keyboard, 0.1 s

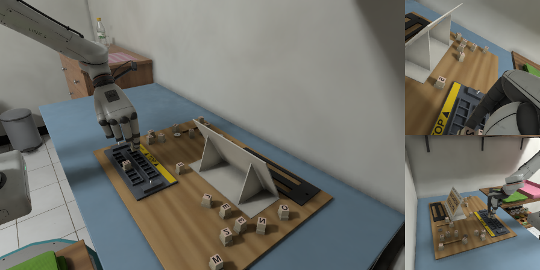R -224 414 683, 11 99 7, 50 0 -87, 4, tips 21 46 176, 23 81 178, 9 62 93, -14 58 82, -31 58 75. Base. Camera 511, 0 49 87, 100 0 0

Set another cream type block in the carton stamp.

> a11 f3 s4 q1 x4 middle 0 1 -1 ring -1 0 -1
